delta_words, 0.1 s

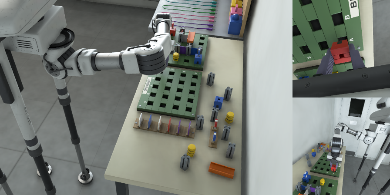R 74 916 1211, 1 100 0, -97 1 24, 33. Base. Camera 1807, 0 69 73, 100 0 0

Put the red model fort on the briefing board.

R left 6 down 5 near 2 tipaway 0 close 33 B500500500
